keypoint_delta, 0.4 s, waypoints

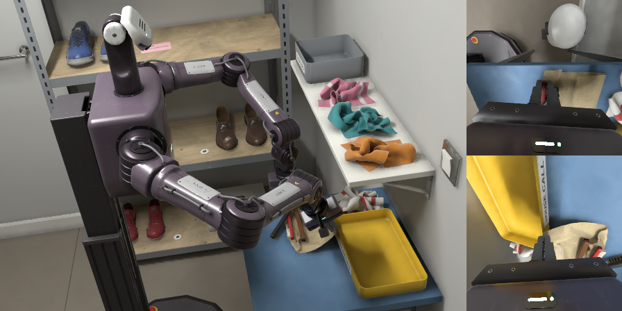R 194 1125 1215, 39 86 32, -89 44 -10, 2. L 72 1188 1409, 0 100 1, 100 0 2, 10. Base. Camera 1207, -5 57 82, 100 9 0

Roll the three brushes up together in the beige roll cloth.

R500500500496502500504498500 L499500499515501500485501499 B500500500
